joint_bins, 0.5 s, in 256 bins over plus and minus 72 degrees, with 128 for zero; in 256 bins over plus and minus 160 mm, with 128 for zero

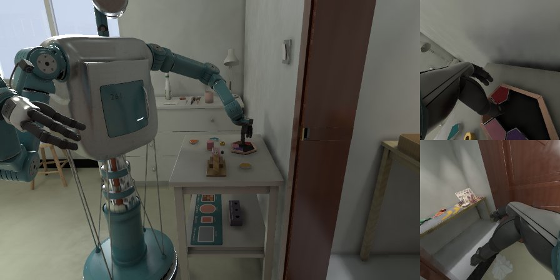R joints 8 23 44 137 58 -87 54, 424 -366 330, 54 66 -53, 80 -60 6, 96, tips 15 -12 123, 21 106 124, 4 106 125. L joints 59 64 -87 96 37 -94 139, 405 502 39, 1 12 -99, 8 -99 -12, 65, tips 15 -7 124, 24 -86 125, 7 -87 126. Torso joints 331. Base. Camera 917 -629 485, -51 79 -34, 84 54 -2

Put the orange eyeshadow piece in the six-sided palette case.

128 128 128 128 128 128 128 255 128 128 128 128 128 128 128 128 128 123 145 112 168 91 124 141 177 128 127 128 128 128 128 128 128 128 128 128 128 128
